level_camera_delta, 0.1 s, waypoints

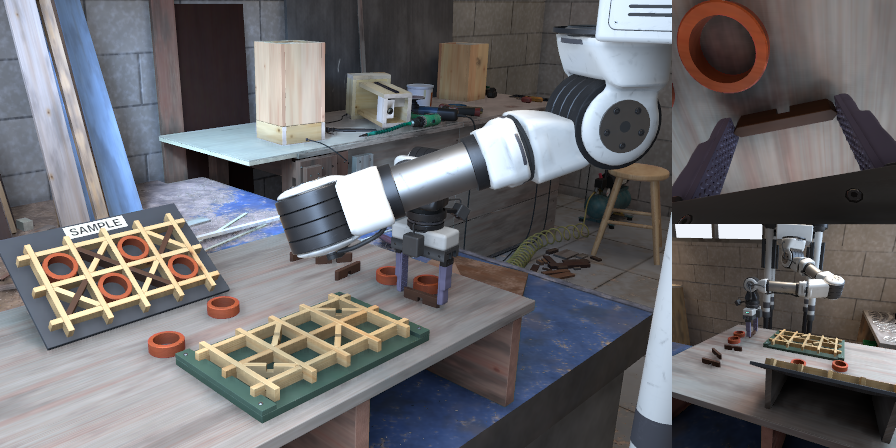R 157 492 1141, 0 100 0, 75 0 -66, 76. Base. Camera 515, 0 31 95, 100 -1 0

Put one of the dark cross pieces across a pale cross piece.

R494472493499501500490 B500500500
